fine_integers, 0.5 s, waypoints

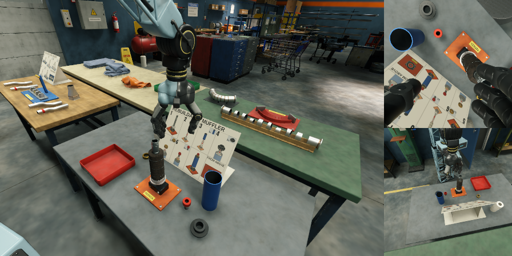R 603 -204 363, 0 0 -100, -40 92 0, 77, tips 0 -51 176, 30 49 178, 0 49 178, -30 49 178. Base. Camera 136 -439 702, 79 30 -54, 38 -92 4
60312,-20417,36251,-6427,30745,-21,7707,0,-5133,17575,3034,4868,17818,0,4904,17820,-3034,4903,17823,0,0,0

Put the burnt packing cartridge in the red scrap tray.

59499,-12029,32022,-6451,30784,88,7688,0,-5094,17574,3034,4886,17822,0,4866,17817,-3034,4897,17831,-22,-2,0
